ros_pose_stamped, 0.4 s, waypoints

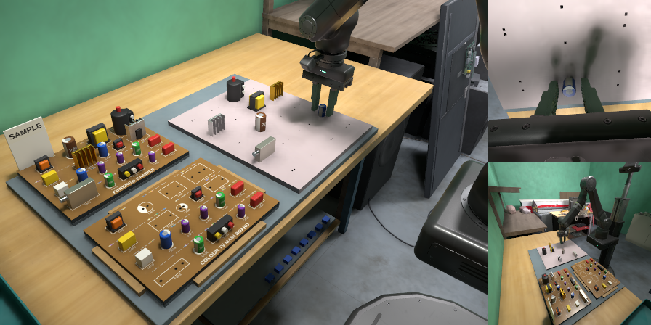R 509 -119 808, 0 0 -100, 100 -2 0, 32. Camera 112 680 1291, 50 -62 -60, -77 -64 1
pose: {position: {x: 0.5091, y: -0.1194, z: 0.8076}, orientation: {x: -0.713, y: -0.702, z: 0.000, w: 0.001}}
gripper: {position: 0.0321}

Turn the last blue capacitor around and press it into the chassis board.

pose: {position: {x: 0.5092, y: -0.1195, z: 0.8077}, orientation: {x: -0.712, y: -0.702, z: 0.000, w: 0.001}}
gripper: {position: 0.0001}
